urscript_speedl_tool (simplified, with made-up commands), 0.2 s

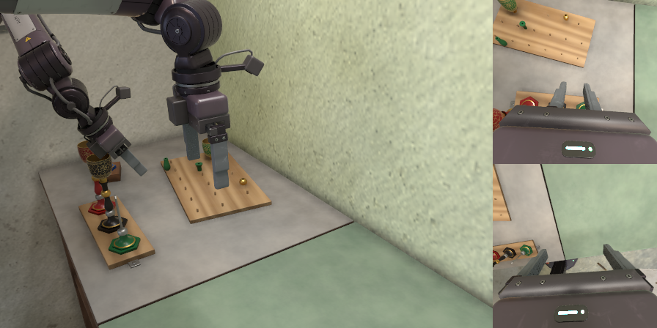R -81 296 651, 0 100 0, 43 0 -90, 110. L -269 418 935, 44 86 26, 51 0 -86, 33. Base. Camera 1406, -3 42 91, 100 6 0

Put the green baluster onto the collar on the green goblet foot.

right: speedl(in_tool([-0.001, -0.002, -0.001, 0.00, 0.00, 0.00]), a=5)
right: rq_move(0)
left: speedl(in_tool([0.163, -0.141, 0.099, 0.06, -0.03, -0.10]), a=5)
left: rq_move(180)
set_base([0.000, 0.000, 0.00])
